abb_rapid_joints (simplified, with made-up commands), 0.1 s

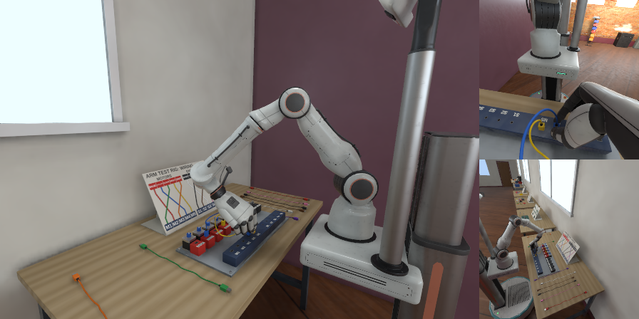R joints -26 33 102 -147 -103 78, 413 125 86, 0 -47 -88, -98 16 -8, 0, tips 19 51 177, 23 80 179, 10 64 89, -14 62 78, -31 60 71. Torso joints 520. Base. Camera -4 864 533, 52 -83 -19, -84 -54 2
MoveAbsJ [-26.3,33.5,102.0,-147.0,-103.0,77.8], v10, fine, tool0;
g_MoveTo 0.0;
Set_thumb [18.9,51.5,176.8];
Set_index [23.2,79.5,178.6];
Set_middle [9.6,63.9,88.8];
Set_ring [-14.3,61.7,78.4];
Set_little [-31.2,60.1,71.1];
Set_torso [520.4];
Set_base [0.0,0.0,0.0];

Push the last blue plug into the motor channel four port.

MoveAbsJ [-26.3,34.0,102.0,-147.4,-102.2,77.5], v30, fine, tool0;
Set_thumb [22.8,67.5,171.8];
Set_index [25.6,63.3,172.7];
Set_middle [9.5,63.8,88.7];
Set_ring [-14.5,61.9,78.0];
Set_little [-31.3,60.1,70.7];
Set_base [-0.2,0.1,0.0];
